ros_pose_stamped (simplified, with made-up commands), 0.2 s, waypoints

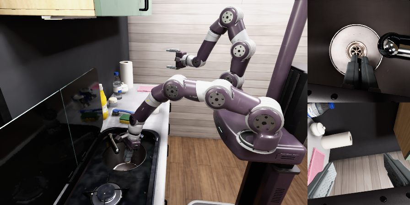R 398 -450 1249, 79 -61 -8, 6 -6 100, 94. L 582 49 835, 23 18 -96, 62 -79 0, 8. Camera 379 752 1504, 9 -90 -43, -99 -10 1
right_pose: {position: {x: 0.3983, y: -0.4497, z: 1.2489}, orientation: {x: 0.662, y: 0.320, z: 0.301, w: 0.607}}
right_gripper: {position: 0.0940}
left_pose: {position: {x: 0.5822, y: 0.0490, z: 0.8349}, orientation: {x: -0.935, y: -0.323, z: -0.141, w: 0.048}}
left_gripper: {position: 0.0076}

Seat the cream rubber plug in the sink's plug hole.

right_pose: {position: {x: 0.3985, y: -0.4496, z: 1.2489}, orientation: {x: 0.662, y: 0.320, z: 0.301, w: 0.607}}
left_pose: {position: {x: 0.5877, y: 0.0576, z: 0.7993}, orientation: {x: -0.935, y: -0.322, z: -0.144, w: 0.046}}
left_gripper: {position: 0.0000}
